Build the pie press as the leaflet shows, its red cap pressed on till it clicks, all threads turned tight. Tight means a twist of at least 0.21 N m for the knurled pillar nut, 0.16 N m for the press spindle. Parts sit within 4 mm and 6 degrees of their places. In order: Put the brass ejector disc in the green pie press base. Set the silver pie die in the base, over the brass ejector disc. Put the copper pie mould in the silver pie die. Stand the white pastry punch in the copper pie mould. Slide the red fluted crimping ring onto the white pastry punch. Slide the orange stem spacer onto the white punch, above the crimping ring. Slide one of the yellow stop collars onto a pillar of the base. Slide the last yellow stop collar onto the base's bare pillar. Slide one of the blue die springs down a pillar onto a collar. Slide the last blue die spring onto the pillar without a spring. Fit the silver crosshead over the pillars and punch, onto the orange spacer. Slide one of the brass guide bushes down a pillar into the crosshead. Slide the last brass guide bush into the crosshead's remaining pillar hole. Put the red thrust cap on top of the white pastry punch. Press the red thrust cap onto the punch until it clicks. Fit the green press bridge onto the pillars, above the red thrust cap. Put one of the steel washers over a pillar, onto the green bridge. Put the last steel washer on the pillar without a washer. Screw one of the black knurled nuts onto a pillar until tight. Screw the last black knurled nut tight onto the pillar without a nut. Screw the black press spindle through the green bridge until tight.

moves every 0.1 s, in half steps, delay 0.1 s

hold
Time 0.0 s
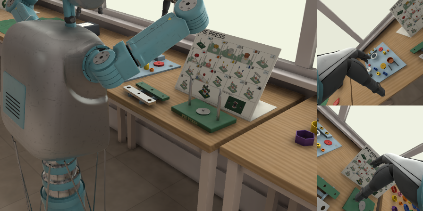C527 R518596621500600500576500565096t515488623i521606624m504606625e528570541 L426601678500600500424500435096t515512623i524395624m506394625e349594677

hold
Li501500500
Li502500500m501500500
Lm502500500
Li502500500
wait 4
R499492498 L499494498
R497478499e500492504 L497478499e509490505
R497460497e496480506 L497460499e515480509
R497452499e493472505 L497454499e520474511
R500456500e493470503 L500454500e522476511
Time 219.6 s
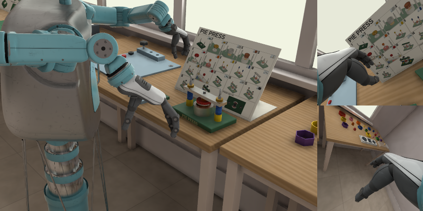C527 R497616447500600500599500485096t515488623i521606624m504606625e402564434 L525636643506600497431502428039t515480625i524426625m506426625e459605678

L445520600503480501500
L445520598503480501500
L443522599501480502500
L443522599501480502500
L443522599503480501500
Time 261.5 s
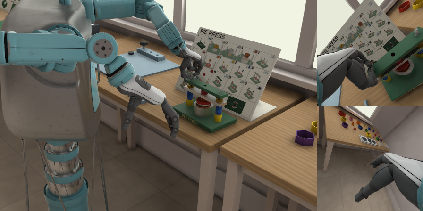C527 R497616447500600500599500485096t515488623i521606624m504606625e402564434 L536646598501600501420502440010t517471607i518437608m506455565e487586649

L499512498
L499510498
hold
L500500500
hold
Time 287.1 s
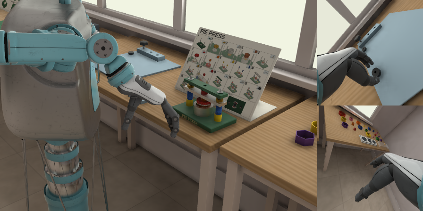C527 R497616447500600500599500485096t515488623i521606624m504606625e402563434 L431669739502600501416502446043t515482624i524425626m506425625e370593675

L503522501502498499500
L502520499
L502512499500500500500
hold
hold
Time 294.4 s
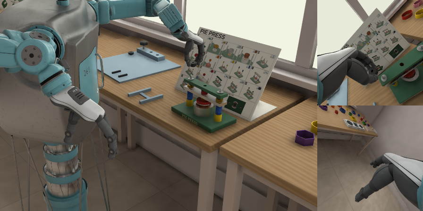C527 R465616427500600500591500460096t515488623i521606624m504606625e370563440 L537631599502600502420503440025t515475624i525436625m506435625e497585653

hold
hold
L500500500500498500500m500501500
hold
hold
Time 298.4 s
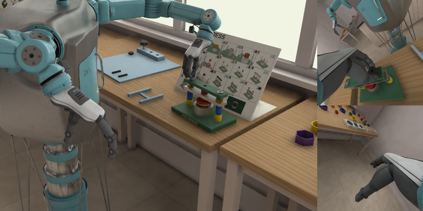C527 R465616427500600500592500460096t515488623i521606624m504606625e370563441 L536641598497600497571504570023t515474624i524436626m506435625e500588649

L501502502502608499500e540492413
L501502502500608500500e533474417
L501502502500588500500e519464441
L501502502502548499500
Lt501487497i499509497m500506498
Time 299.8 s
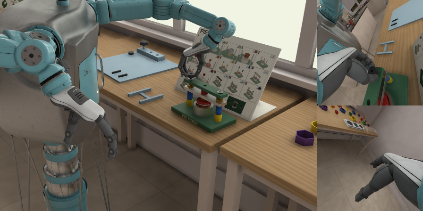C527 R465616427500600500592500460096t515488623i521606624m504606625e370563441 L535641598496600501599504488023t515474624i524436626m506435626e507582632

hold
L501502502500496500500t501488497i499508498m500505498
L501502502500486500500t500496499i499503499m500502499
L501502502500450500500t500501500i500499500m500499500
L501502502500412500500t501501500m500499500e483506554
L501502502500392500500t501502500i500498500m500498500
L500500500500388500500t501502500i500498500m500498500e459502590
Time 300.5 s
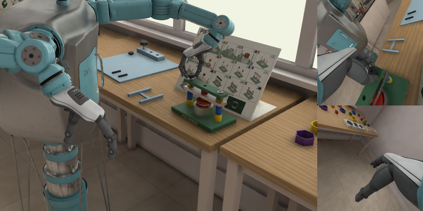C527 R465616427500600500592500460096t515488623i521606624m504606625e370563441 L536641598497600500598503522027t514476624i524435626m506434626e505583638

L499500498500388500500t501504500i500493500m500494500
L501498497500388500500t500502500m500494499e440490591
L502498499500388500500
L500498500498388501500m501499499
L498498501497394499500m501501500e434486566
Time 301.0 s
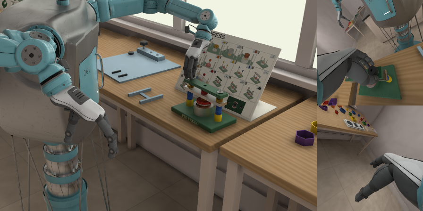C527 R465616427500600500592500460096t515488623i521606624m504606625e370563440 L536641598498600499524502597037t515479624i524428626m506427625e488582665

L499498498499402498500e442470549
L499498498499414498500
Re498500501 L499498498498424501500e471470518
L499500498498430501500
Re500500500 L499500498500432500500e489502509
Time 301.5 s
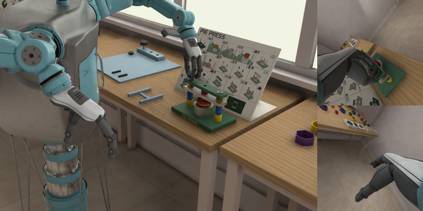C527 R465616428500600500591500460096t515488623i521606624m504606625e370563441 L536641598501600498447502585036t515479624i524428626m507428625e478575673

Re502500499 L499500498500428500500e497528508
L501500502500424500500
L503500501500416500500
L504500500500406500500
L504498498502396499500
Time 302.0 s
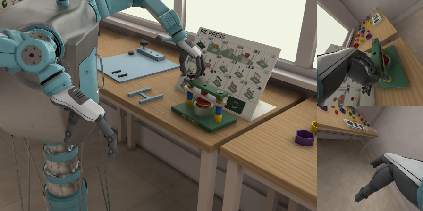C527 R465616428500600500592500460096t515488623i521606624m504606625e370563441 L536641598501600499405501531036t515479624i524428626m507428625e482578670

L503498501502390499500
L502500499502388499500
L500502500502388499500e571498409
L500502500503388501500e561490406
L500500500503388501500e549466403
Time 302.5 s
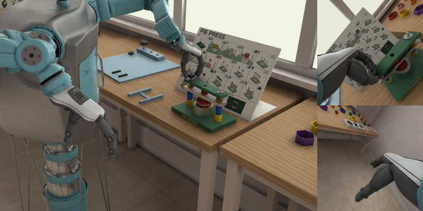C527 R465616428500600500591500460096t515488623i521606624m504606625e370563441 L536641598502600501416502446036t515479624i524428626m507428625e497578654

L500500500503388501500e537448401
L500498500503388501500e525446408
L500498500502404499500e516462429
L500498500500446500500
hold
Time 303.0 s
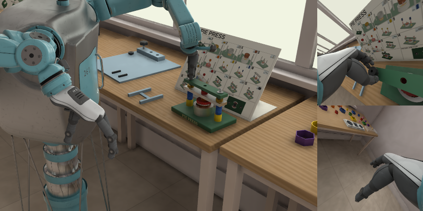C527 R465616427500600500591500460096t515488623i521606624m504606625e370563441 L536641598500600503503503400036t515479624i524428626m507428625e505568630

hold
hold
hold
Lt500499500i499503499m500501500
Lt500495500i499507499m500505500
hold
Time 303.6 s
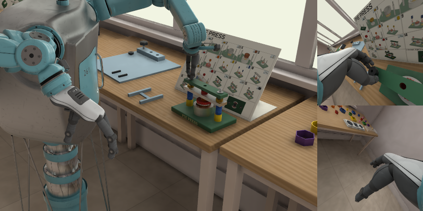C527 R465616428500600500592500460096t515488623i521606624m504606625e370563441 L536641598499600503505503400033t515478624i524430625m507429625e505568630

Li500504500m500505500
Lt500501500i500503500m500505500
Li500503500m500505500
Li500504500m500505500
Lt501494499i499500500m500501499
Lt501488498i500501500m499502499
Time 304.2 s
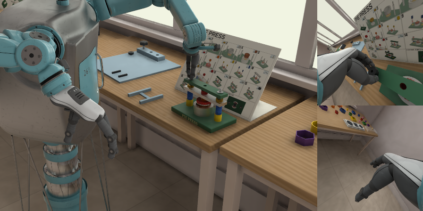C527 R465616428500600500592500460096t515488623i521606624m504606625e370563441 L536641599499600503505503400027t515478624i524436625m507436626e505568630

Lt501483497i499504499m499504498
L500500500502502499500i500505498m499506497
L501500502500536500500t501485496i499508497m500508497e493484509
L501500502500580500500t501484496
L501500502499606498500i499508498
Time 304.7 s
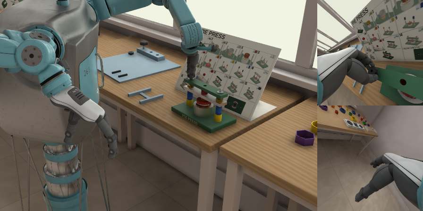C527 R465616427500600500592500460096t515488623i521606624m504606625e370563441 L536641598499600503487503401024t515475624i524436625m506436625e505567630

L501500502497612499500e467478567
L500500500498612501500
L500500500500612500500e452514599
L497500499498612501500e441536610
L498500501498612501500e430548610
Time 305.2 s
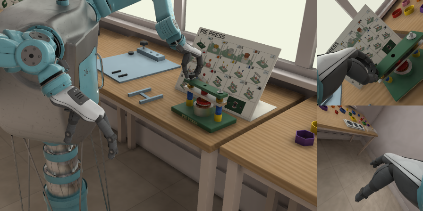C527 R465616428500600500592500460096t515488623i521606624m504606625e370563441 L536641598502600501405502467023t515474624i524436625m506436625e493566655

L498500501497610499500
L498502501497606499500
L498502501500594500500e451506544
L498500501498578501500
L498500501498568501500
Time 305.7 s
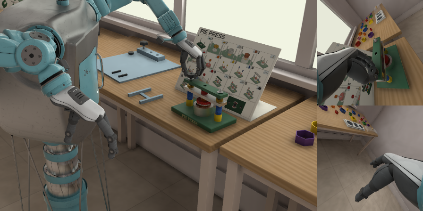C527 R465616428500600500592500460096t515488623i521606624m504606625e370563441 L536641598502600499412502547023t515474624i524435625m506435625e480571670

L498500501498564501500
L499500503498564501500e500528506
L499500503498564501500e506544509
L499500503498564501500e512548497
L499500503500574500500e523552488
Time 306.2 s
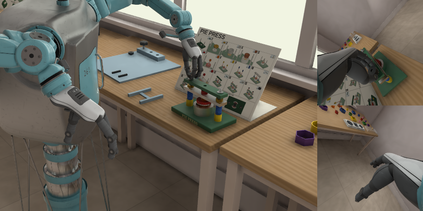C527 R465616427500600500592500460096t515488623i521606624m504606625e370563441 L536641598501600498458502591023t515473624i524435625m506435625e479578672

L499500503500588500500
L499500503499600503500
L499500503499608503500
L499500503498612501500
L499500503498614501500
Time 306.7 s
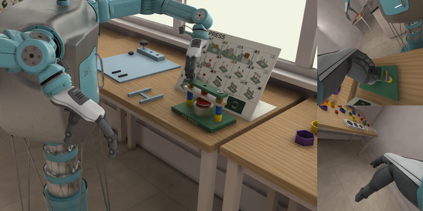C527 R465616427500600500592500460096t515488623i521606624m504606625e370563441 L536641598498600497545503589023t514473624i524435625m506435625e493586659

L499500503500614500500e566500402
L501500502502612499500
L499500503502612499500e543488409
L499500503500612500500t502486496i498510497e531484421
L501500502500592500500e522476437
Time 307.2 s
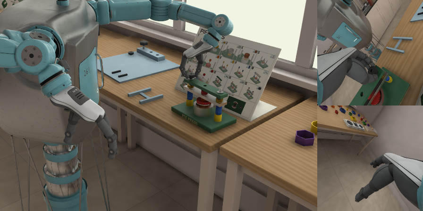C527 R465616427500600500592500460096t515488623i521606624m504606625e370563441 L536641598497600499598504518023t514473624i524435625m506435625e504586640

L501500502500550500500
hold
hold
L501500502502496499500t502488497i499507498m500507498
L501500502502484499500t501495499i500503499m500503499
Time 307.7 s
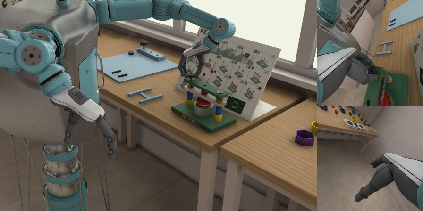C527 R465616427500600500592500460096t515488623i521606624m504606625e370563441 L536641598496600501599504486024t514474624i524435625m506435625e507583631

L501500502500448500500t500501500i500499500m500499500
L501500502500410500500m500499500e483504554
L501500502500390500500t501502500i500498500m500498500
L500500500500386500500t501502500i500497500m500498500e456498593
L499498498498386501500t501504500i500495500m500497499
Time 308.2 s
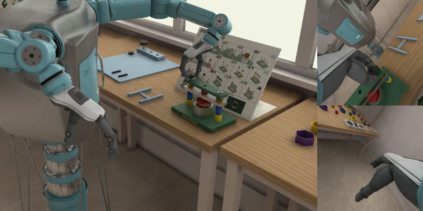C527 R465616428500600500592500460096t515488623i521606624m504606625e370563441 L536642599497600500588503547028t514476624i524434625m506432626e504583641

L499498498498386501500t500503500m500497499
L499498498498384501500i500498500e430490593
L499498498499386498500i500499500m500498500
L501496497497392499500t501500500i500499500
L501496497497396499500e439474553
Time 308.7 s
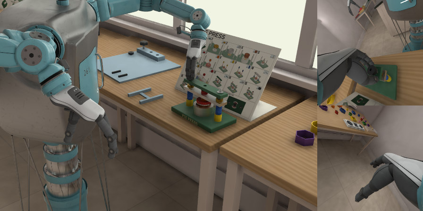C527 R465616428500600500591500460096t515488623i521606624m504606625e370563441 L536642599499600499508501600035t514479624i524429625m506428625e489581664

L499498498498408501500t501499500
Re501498502 L498498496497422499500e469468519
L499500498498430501500
L499498498498432501500e487502512
Re500500500 L499498498500430500500e493526509
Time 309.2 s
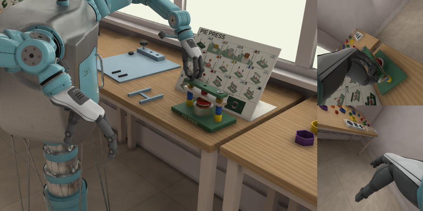C527 R465616428500600500592500460096t515488623i521606624m504606625e370563441 L536642598500600498438501578035t515478624i524428625m506428625e478574672

L501500502500426500500
L503498501500418500500
L504500498499406498500
L504500498501396497500
L503498501502392499500
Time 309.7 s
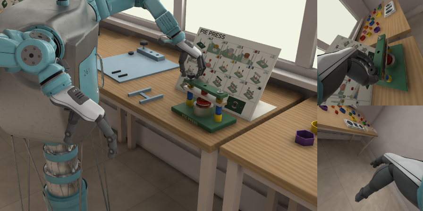C527 R465616428500600500591500460096t515488623i521606624m504606625e370563441 L536642598502600500400502505035t515478624i524428625m506428625e485578667

L503498501502390499500
L502500499502388499500e572496411
L500502500503388501500e563494405
L498502501501388502500e551474402
L497502499501388502500e538452403
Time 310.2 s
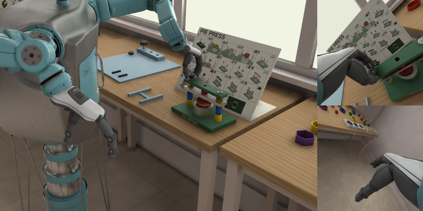C527 R465616427500600500591500460096t515488623i521606624m504606625e370563441 L536641598501600501434502425035t515478624i524428625m506428625e499577650

L500498500503388501500e528448404
L502496499503404501500e516464429
L500498500502446499500
hold
hold
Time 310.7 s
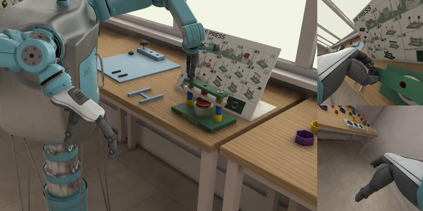C527 R465616427500600500591500460096t515488623i521606624m504606625e370563441 L536641598500600503502503400035t515478624i524428625m506428625e505568630

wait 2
Lt500499500i500501500m500501500
Lt500495500i500505500m500505500
hold
Lt501500500i500505500m500505500
Lt500501500i500505500m500505500
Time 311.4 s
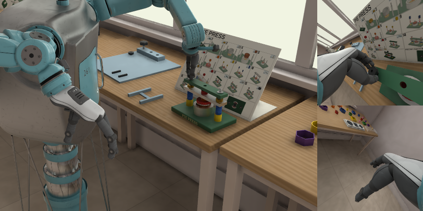C527 R465616427500600500592500460096t515488623i521606624m504606625e370563441 L536641598500600503502503400030t515477624i524432625m506432625e505569630

Li500505500m500505500
Li500505500m500505500
Li499500500m500505500
Lt501494499i499502499m500501499
Lt501488497i499505498m500503498
L502500499500502500500t501486497i499506498m500504497
L502500499498536501500t501488498e493484509
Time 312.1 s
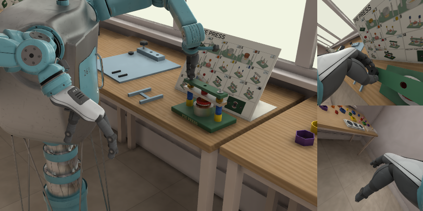C527 R465616428500600500592500460096t515488623i521606624m504606625e370563441 L536641599499600503501503400024t515476624i524437625m506437625e505569630

L502500499498580501500m500505498
L500500500497606499500t502488497i500507498
L500500500499612498500t502486497m500506498e467480567
L500500500500612500500t501485497i499508498m499507498
L499500498498612501500e449514598
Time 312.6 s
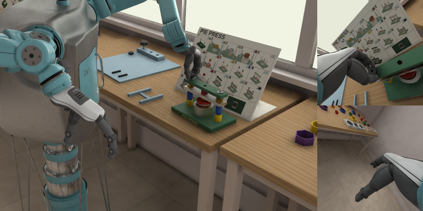C527 R465616428500600500592500460096t515488623i521606624m504606625e370563441 L536641598502600502424503435024t515475624i524437625m507437625e498563645

L499500498498612501500t501485496e439538611
Re499506498 L497502499498612501500i499509497m500507497
L497502499500608500500
L496502500498604501500
L496502502498594501500
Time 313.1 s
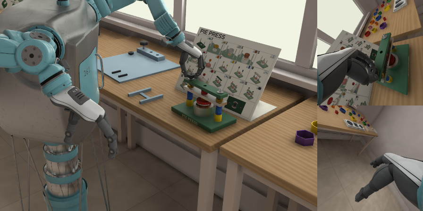C527 R465616428500600500592500460096t515488623i521606624m504606625e370564441 L536642598502600500402502520023t515474624i524436625m506437625e485570666

L496500502498578501500
L498500501498566501500
L498502501499562503500e494506507
L499500503499564503500e502528506
L499500503499564503500
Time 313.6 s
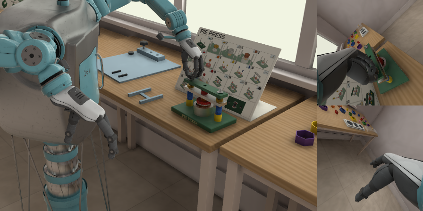C527 R465616427500600500591500460096t515488623i521606624m504606625e370563441 L536642598502600498441502581023t515474624i525435625m506436625e478574672

L499500503499566503500
L499500503501574502500t501488497i498511497m500509497
L497500503499588503500
L497500503499598503500e556518451
L497500503499606503500
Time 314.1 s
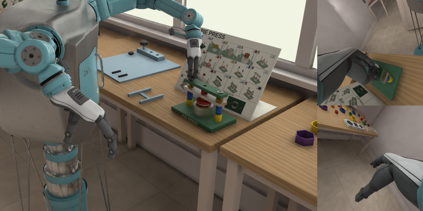C527 R465616427500600500591500460096t515488623i521606624m504606625e370563441 L536642598500600497500503600023t515474624i525435626m506436625e484580669

L499500503499612503500
L499500503500614504500e571510404
L500500504501612502500
L500500504503612501500e552500404
L500500504503612501500
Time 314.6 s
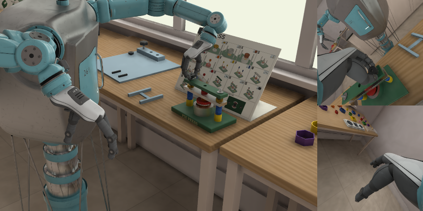C527 R465616427500600500592500460096t515488623i521606624m504606625e370563441 L536642598498600498589503545023t514474624i524436625m506436625e503583643

L500500504503614501500e532494418
L502500504501592502500
L502500504501550502500
hold
hold
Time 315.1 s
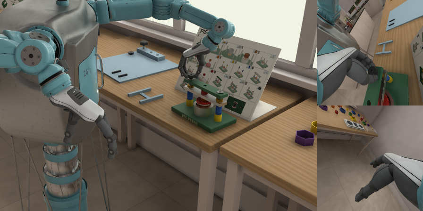C527 R465616427500600500591500460096t515488623i521606624m504606625e370564441 L535642598497600500598503483023t513475624i524437625m506437625e507582632

L502500504503498501500t504486497
L501500502500500500500
hold
hold
hold
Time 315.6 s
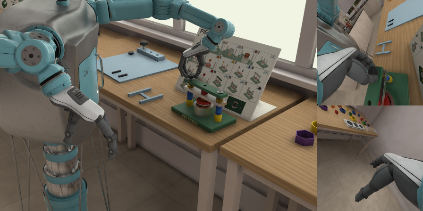C527 R465616427500600500592500460096t515488623i521606624m504606625e370564441 L535642598497600499598503482023t514475624i524437625m506437625e507582632

L503500501503494501500t503491498i499506498m500505497
L503500503503484501500t501498500i500501500m500501500
L503500503503448501500t500501500i500499500m500499500
L501500502501410502500t500502500i500499500m500499500e485504549
L501500502501390502500t501502500i500498500m500499500
L500500500501386502500t501503500i500497500m500499500
